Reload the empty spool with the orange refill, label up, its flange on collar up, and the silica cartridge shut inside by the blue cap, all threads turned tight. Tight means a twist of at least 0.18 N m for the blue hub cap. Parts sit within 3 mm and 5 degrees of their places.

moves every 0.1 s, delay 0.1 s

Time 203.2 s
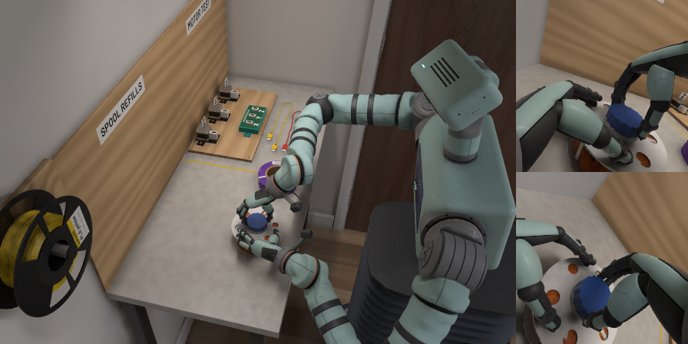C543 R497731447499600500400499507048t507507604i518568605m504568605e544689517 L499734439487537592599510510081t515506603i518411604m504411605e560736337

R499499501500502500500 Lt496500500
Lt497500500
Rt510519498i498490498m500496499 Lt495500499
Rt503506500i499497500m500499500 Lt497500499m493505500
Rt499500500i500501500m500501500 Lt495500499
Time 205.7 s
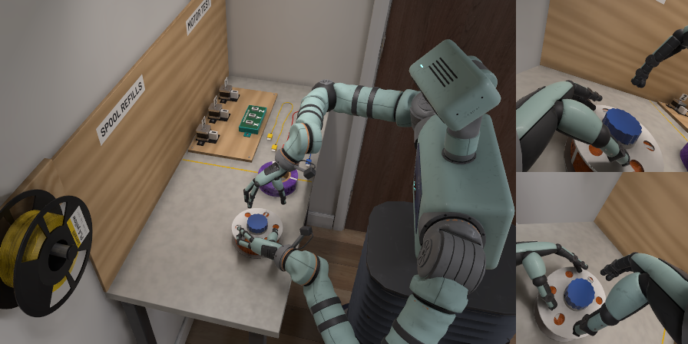C543 R506713451504597476401500484076t512495604i517584606m504583605e553688536 L498730439487537592599508511080t512506603i518411604m497416606e557732334

R518477508486486497500 L505471472t501504500m505495499e498474472
R512483505491490497500 L505471470t499502500m505496499e501471470
R507491502495495498500 L504476475t500501500e503474475
L503483483m502499500e503480482
L502490492
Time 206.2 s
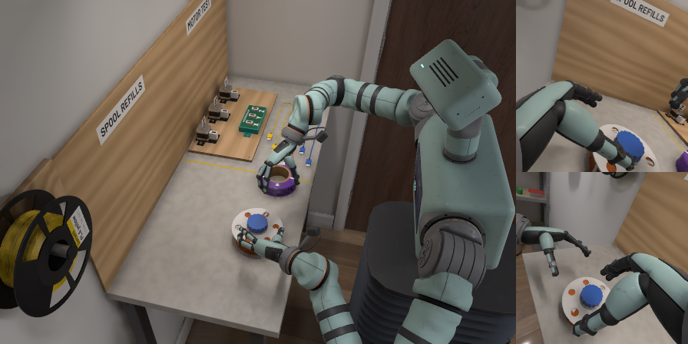C543 R513704453513591460406499466076t512495604i517584606m504583605e559690542 L501716425487538592599508511081t513510603i518411604m503410605e558718320

L502496498
hold
hold
hold
L501499500
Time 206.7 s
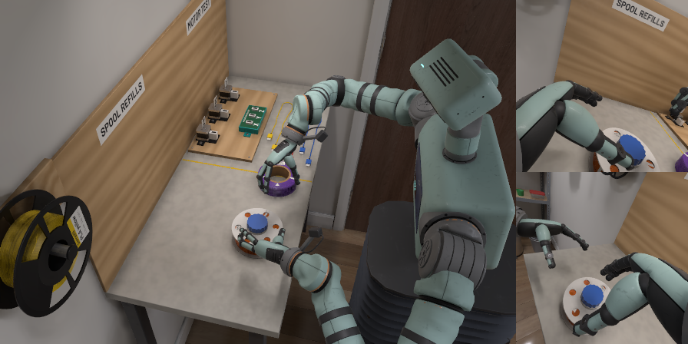C543 R513704454514591460406499466076t512495604i517584606m504583605e559690542 L501714423487537592599508511081t513510603i518411604m503410605e558717320

hold
hold
hold
hold
hold
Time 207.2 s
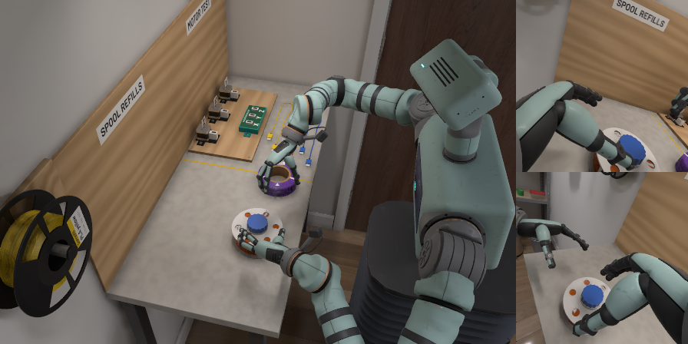C543 R513704453514591460406499466076t512495604i517584606m504583605e559690542 L501714423487537592599508511081t513510603i518411604m503410605e558717320

done
